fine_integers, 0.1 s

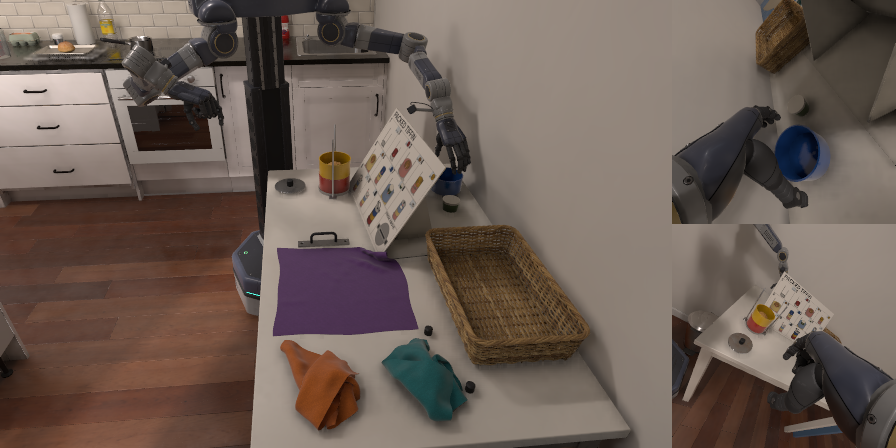R 399 -341 1100, 8 19 -98, 42 89 21, 38, tips 15 10 124, 15 84 126, 6 44 74, -10 40 66, -21 39 59. L 638 358 936, 3 8 -100, -98 18 -1, 96, tips 15 20 118, 21 -115 118, 4 -117 118, -12 -118 115, -28 -114 95. Base. Camera 1719 -556 1604, -75 36 -55, 43 90 0
39944,-34087,110005,6705,30138,3176,3849,1473,1023,12402,1511,8388,12560,635,4356,7391,-974,4022,6578,-2137,3878,5932,63819,35759,93552,-19638,23557,660,9600,1483,1967,11837,2063,-11508,11845,392,-11739,11817,-1211,-11751,11489,-2849,-11379,9537,0,0,0

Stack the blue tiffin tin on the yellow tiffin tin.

39922,-34092,110047,6704,30137,3190,3818,1479,1033,12403,1510,8416,12534,635,4365,7343,-980,4030,6517,-2096,3888,5896,64637,35549,93217,-19525,23581,658,9600,1494,2257,11741,2164,-11602,11786,398,-11692,11862,-1217,-11795,11487,-2850,-11378,9550,-1,-16,-2
